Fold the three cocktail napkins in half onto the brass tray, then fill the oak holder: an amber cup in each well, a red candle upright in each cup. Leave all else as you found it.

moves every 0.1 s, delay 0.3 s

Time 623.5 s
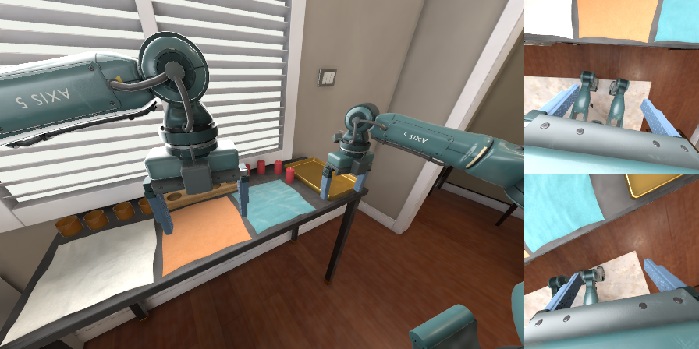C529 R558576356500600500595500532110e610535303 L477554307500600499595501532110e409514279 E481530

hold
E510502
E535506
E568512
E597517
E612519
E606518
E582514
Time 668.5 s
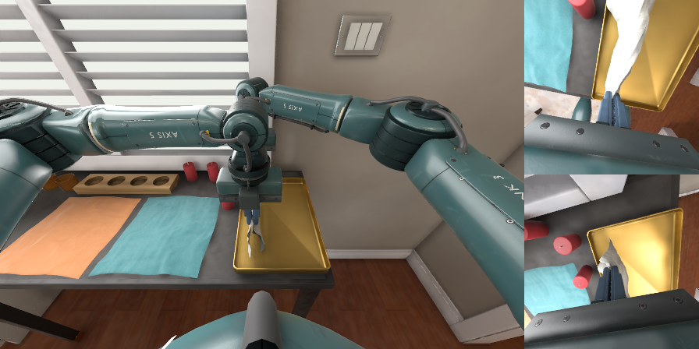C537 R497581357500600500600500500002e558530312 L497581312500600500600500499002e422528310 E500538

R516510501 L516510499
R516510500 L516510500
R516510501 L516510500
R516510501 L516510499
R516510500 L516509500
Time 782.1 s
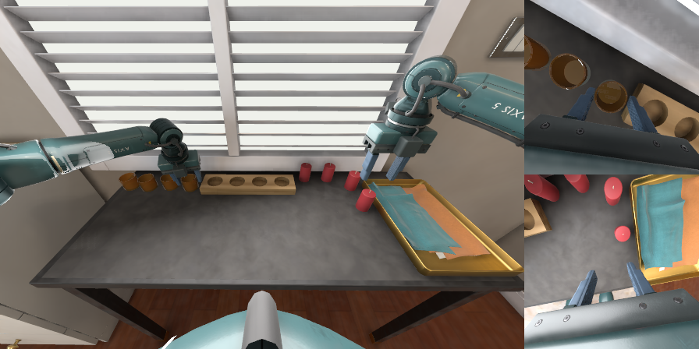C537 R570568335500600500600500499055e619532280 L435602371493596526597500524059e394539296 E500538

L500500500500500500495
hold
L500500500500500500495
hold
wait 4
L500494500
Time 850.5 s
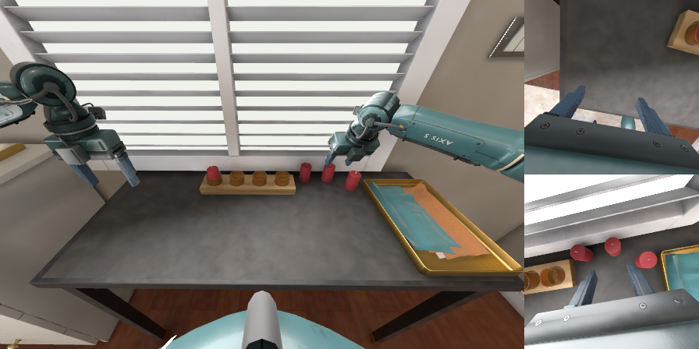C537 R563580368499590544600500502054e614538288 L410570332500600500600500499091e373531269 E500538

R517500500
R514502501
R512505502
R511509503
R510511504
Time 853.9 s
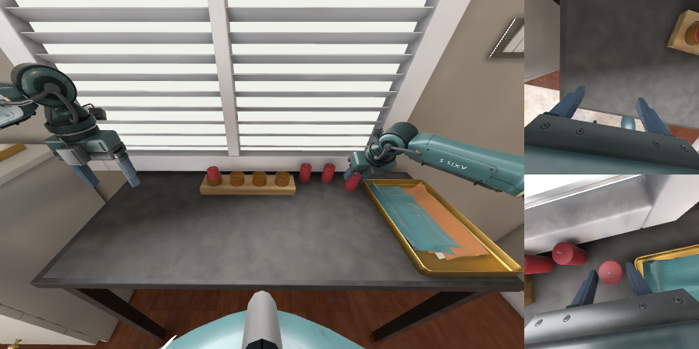C537 R580596370500590544600500499046e619544282 L410571332500600500600500499091e373531269 E500538

hold
R500500500500500500496
hold
R500500500500500500496
hold
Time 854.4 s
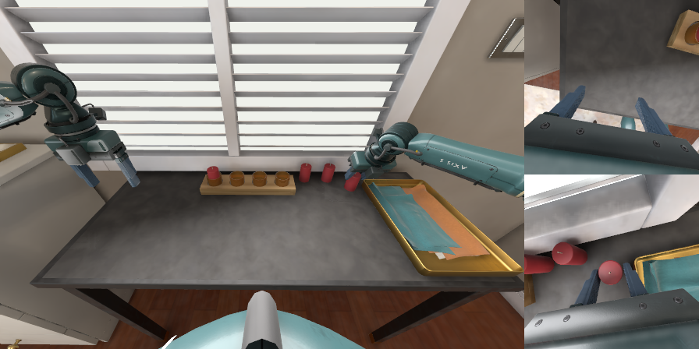C537 R580596370500590544600500499038e619544282 L410571332500600500600500499091e373531269 E500538

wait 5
R500493499
R500486499
R499479498
R499476498
R499475498
R499475498
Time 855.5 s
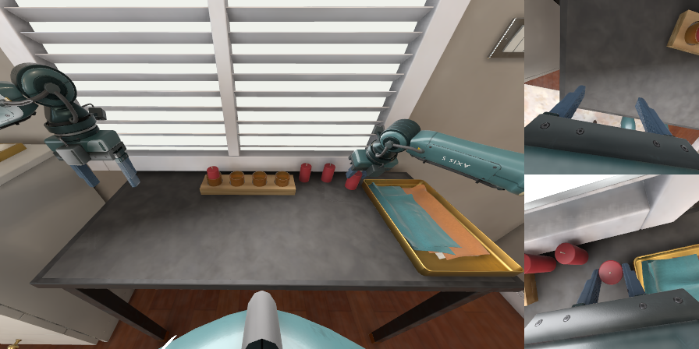C537 R580593370500590544600500499038e619542281 L410571332500600500600500499091e373531269 E500538

R498480498
R498485499
R495492499
R492495500
R487497500500499500500
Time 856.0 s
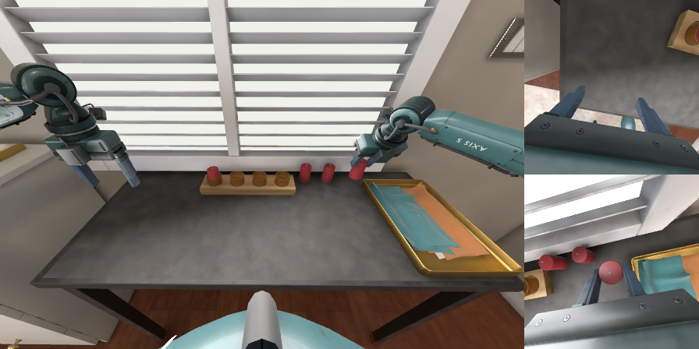C537 R579580369500590544600500499038e619538281 L410571332500600500600500499091e373531269 E500538

R482497500500498500500
R476497500500497500500
R472497500500497500500
R467497500500496500500
R464498500500496500500
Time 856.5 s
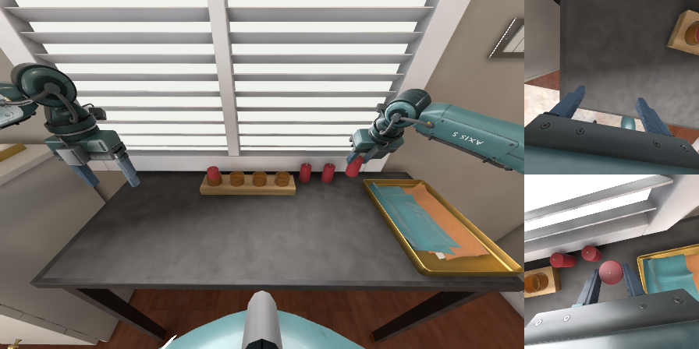C537 R572578369499590544600500501038e616538285 L410571332500600500600500499091e373531269 E500538

R461498500500496500500e482493517
R459498500500495500500e480494518
R457497500500495500500
R455498501500495500500
R453499501500494500500
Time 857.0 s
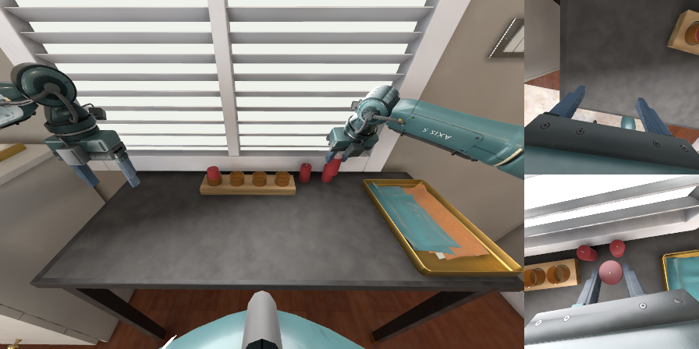C537 R551576369496590544600500510038e608535293 L410570332500600500600500499091e373531269 E500538

R453498500500494500500
R453498500500495501500
R453499500500495501500
R454499500500495500500
R455499500501495500500
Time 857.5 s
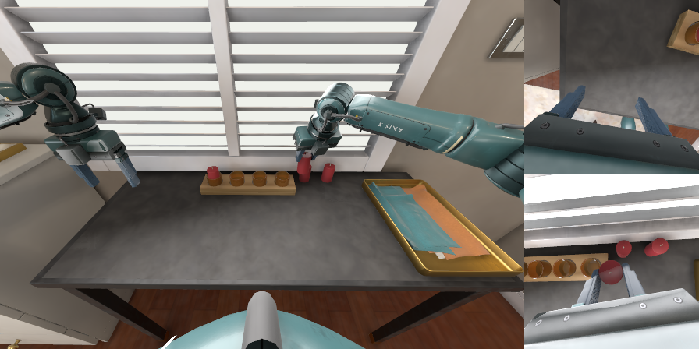C537 R526576369491590543598500519038e593534304 L410571332500600500600500499091e373531269 E500538

R457499500501495500500
R459499500500496500500
R463499500500496500500
R465499500
R469499500501497500500
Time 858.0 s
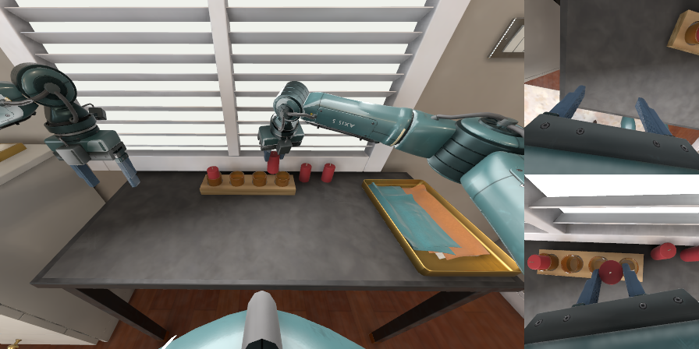C537 R504576369488590542596500527038e575533310 L410571332500600500600500499091e373531269 E500538

R473499500
R478499500500498501500
R482500501
R486501501
R489503501
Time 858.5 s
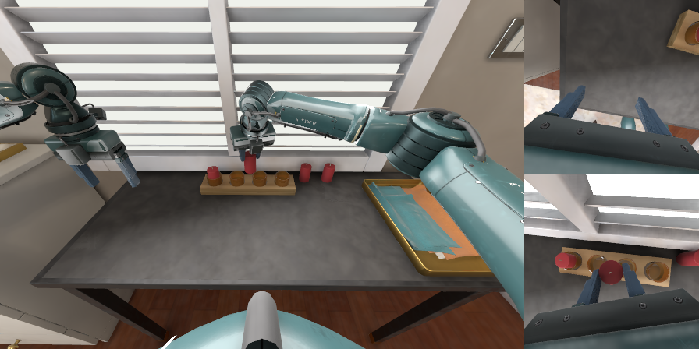C537 R486575369486590542595500532038e561533312 L410571332500600500600500499091e373531269 E500538

R491505502
R491506503
R492507504
R493507503
R495506502
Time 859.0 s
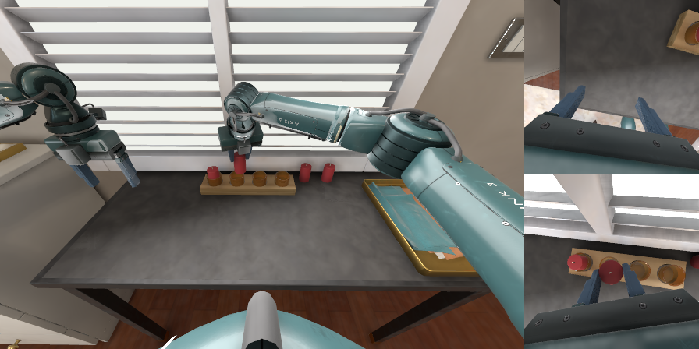C537 R480577370485590541594500533038e554534312 L410571332500600500600500499091e373531269 E500538

R497504502
hold
hold
hold
R500502500
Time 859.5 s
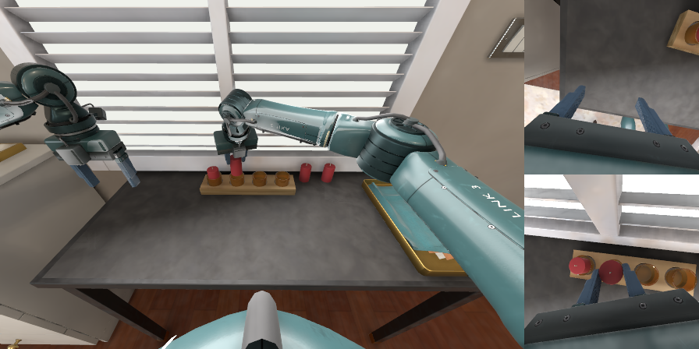C537 R478580371485590541594500533038e552535312 L410571332500600500600500499091e373531269 E500538

R500504500
R500507500
R500508500
R500509500
R500509500
R500509500
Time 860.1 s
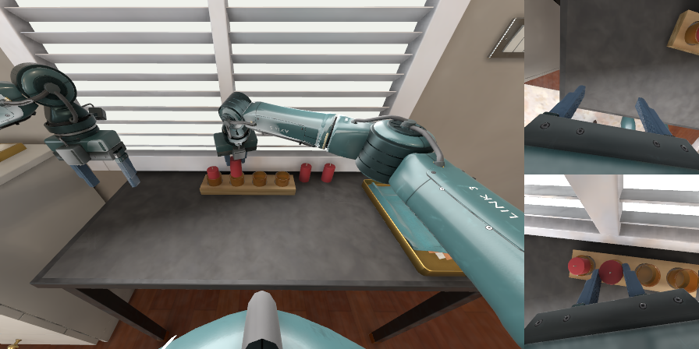C537 R478582371485590541594501533038e552537312 L410571332500600500600500499091e373531269 E500538

R500509500
R500508500
R500508500
R500507500
R500507500
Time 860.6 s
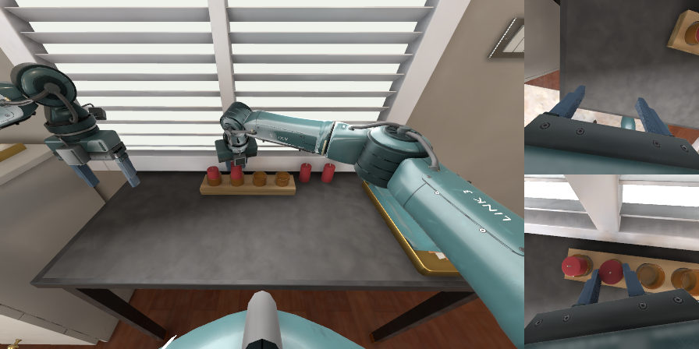C537 R478587371485590541594500533038e552539313 L410571332500600500600500499091e373531269 E500538

R500506500
R500506500
R500505500
R500504500
hold
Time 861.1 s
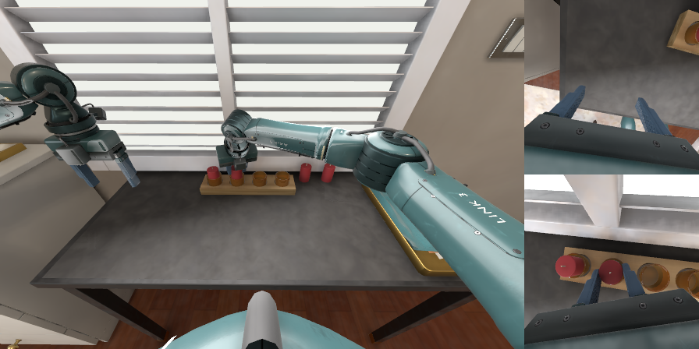C537 R478591372485590541594501533038e552541313 L410571332500600500600500499091e373531269 E500538

hold
R500501500500500499516
hold
hold
hold
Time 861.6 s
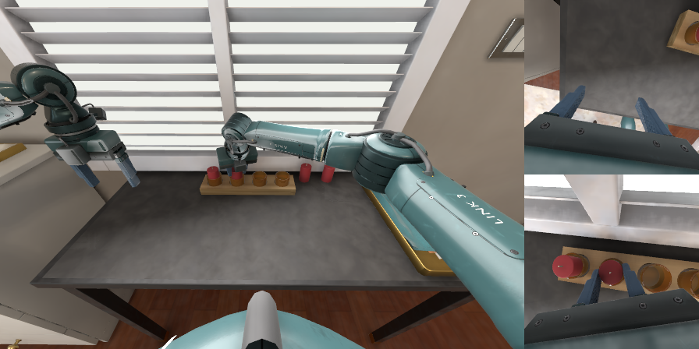C537 R478592371486590542594500533047e551541313 L410571332500600500600500499091e373531269 E500538

R500497500
R501492499
R501485498
R501479498
R501477498
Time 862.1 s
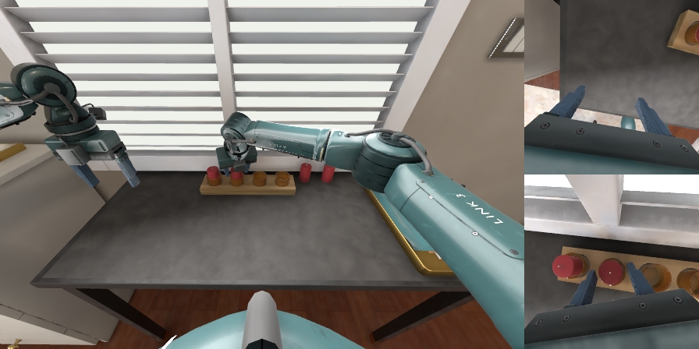C537 R478591371486590542594500533054e552540313 L410571332500600500600500499091e373531269 E500538

R501481498
R500487499
hold
hold
hold
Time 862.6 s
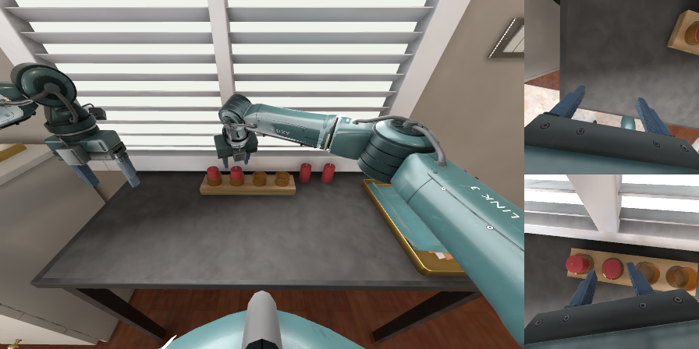C537 R478580370486590542594500533054e552535312 L410571332500600500600500499091e373531269 E500538

hold
hold
hold
R500501500
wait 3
R507500501500501500500
R513500502500502500500
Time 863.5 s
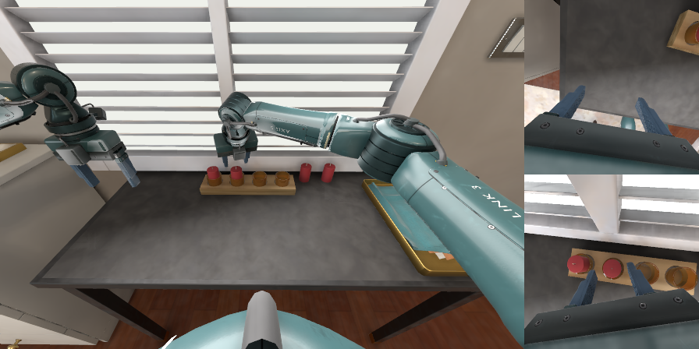C537 R478581370486590542594500533054e552535312 L410571332500600500600500499091e373531269 E500538

R518499503500504501500
R520499503500504501500
R524500504500505500500
R526500505500506499500
R528499505500506500500
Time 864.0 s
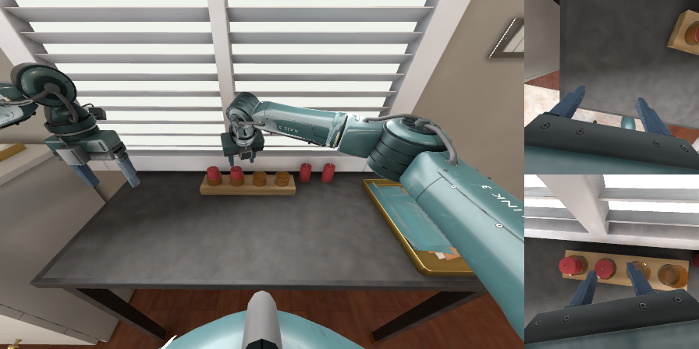C537 R485581371487590542596500528054e558535313 L410571332500600500600500499091e373531269 E500538

R530499504500506500500
R532500505499506500500
R531500505499506500500
R532500505500506500500
R532499505500506500500
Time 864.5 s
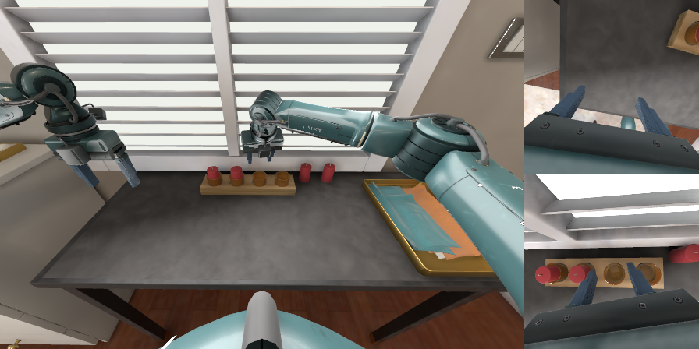C537 R502581374493590543599500516054e569535311 L410571332500600500600500499091e373531269 E500538

R532499505500506500500
R531500505500506500500
R530500505500506500500
R528500505500505500500
R525500505500504500500
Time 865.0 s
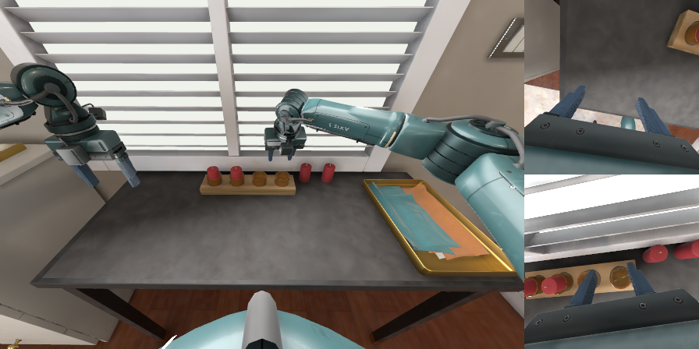C537 R519580377497590544600500505054e581535309 L410571332500600500600500499091e373531269 E500538

R523500505500503500500
R519500504500502499500
R516500504500502499500
R513502504500501500500
R512505505
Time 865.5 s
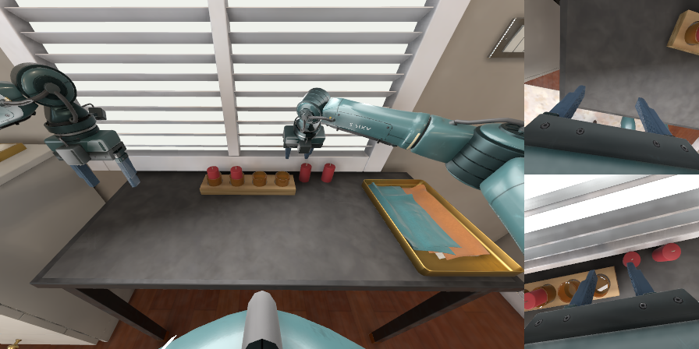C537 R532580379501590544600500499054e588535306 L410571332500600500600500499091e373531269 E500538

R511509505
R510511504
R509513503
R508513503
R506510503
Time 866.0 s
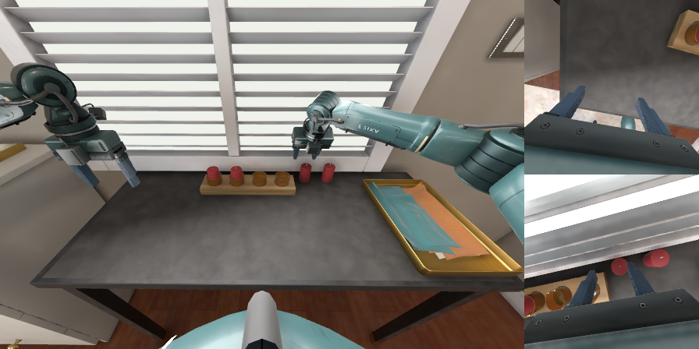C537 R537584381500590544600500499054e591537305 L410571332500600500600500499091e373531269 E500538

R504507502
R502504501
hold
hold
hold
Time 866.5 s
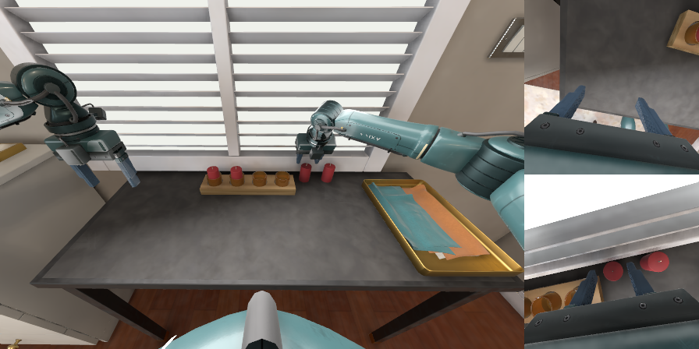C537 R540588383501590544600500499054e592539304 L410571332500600500600500499091e373531269 E500538

hold
hold
R500499500
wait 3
R500503500
R500507500
R500511500
R500512500
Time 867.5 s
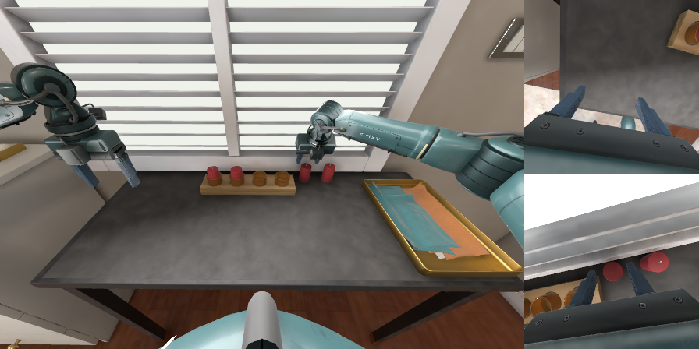C537 R540589383501590544600500499054e592539304 L410571332500600500600500499091e373531269 E500538

R500512500
R500511499
R501509499
R501507500
hold
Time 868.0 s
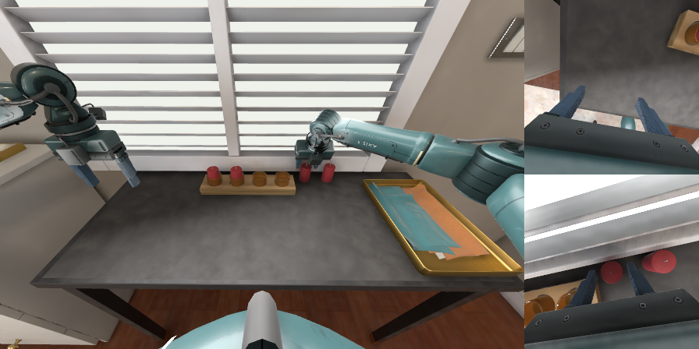C537 R540595382500590544600500499054e592542304 L410571332500600500600500499091e373531269 E500538

hold
hold
R499500500500500500496
hold
R500500500500500500496
hold
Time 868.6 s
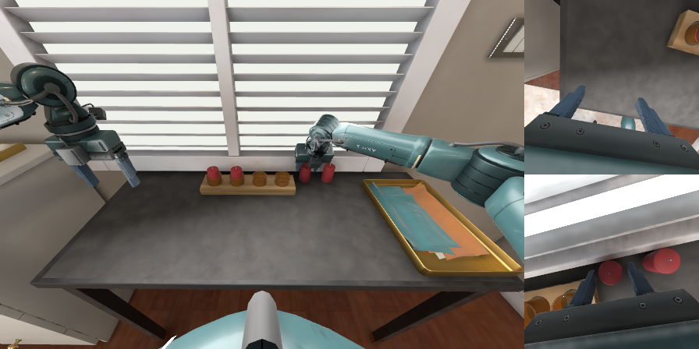C537 R540596382500590544600500499050e592543304 L410571332500600500600500499091e373531269 E500538

R500500500500500500496
R500500500
R500500500500500500496
hold
R500500500500500500496
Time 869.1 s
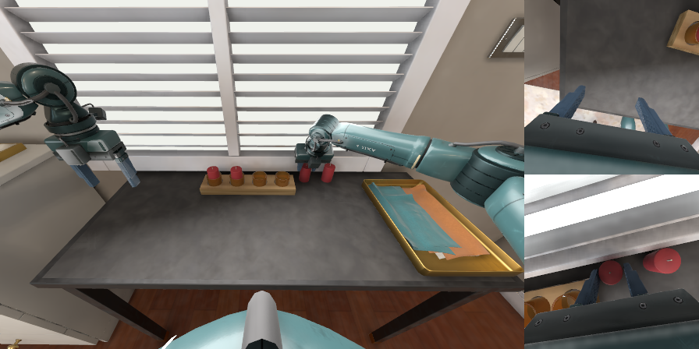C537 R540596382500590544600500499042e592543304 L410571332500600500600500499091e373531269 E500538

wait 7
R500494499
R500486499
R499479499
R499476499
R499475498
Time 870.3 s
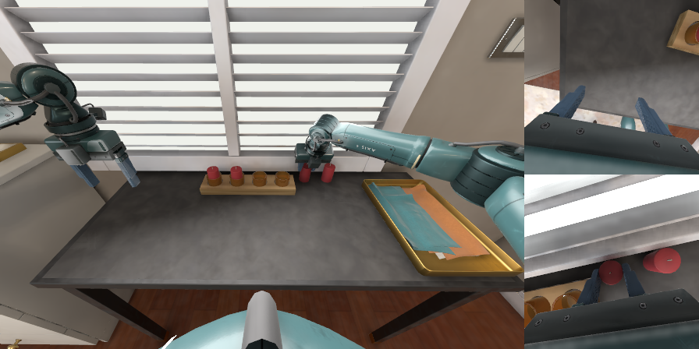C537 R540595382500590544600500499038e592542304 L410571332500600500600500499091e373531269 E500538

R499475498
R498480498
R497485498
R495490497
R492493496500499500500
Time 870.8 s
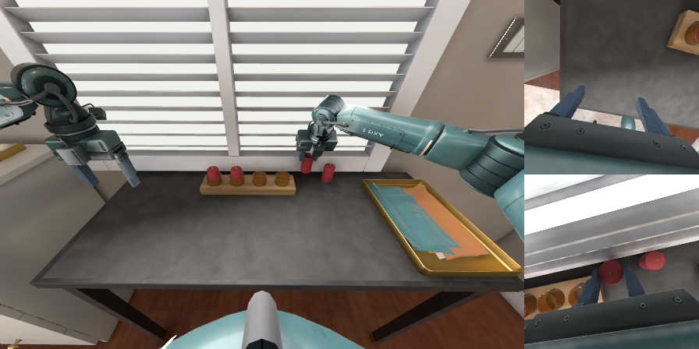C537 R540582382500590544600500499038e592536304 L410571332500600500600500499091e373531269 E500538

R486495494500498500500
R480495493500498500500
R476496492500497500500
R473496492500496500500
R471497491500496500500
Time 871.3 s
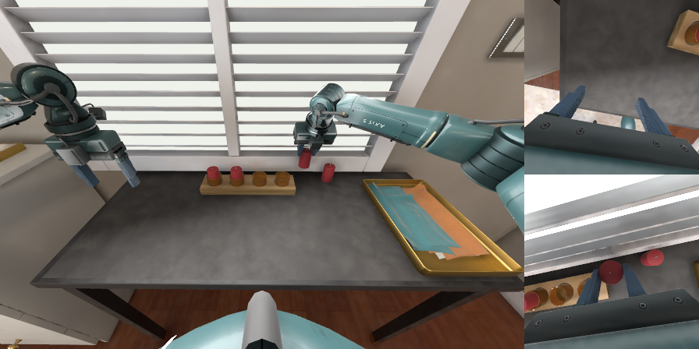C537 R535578379500590544600500501038e590534305 L410571332500600500600500499091e373531269 E500538

R469497491500496500500
R468497492500496500500
R469497493500497500500
R471498493500497500500
R474499494500497500500
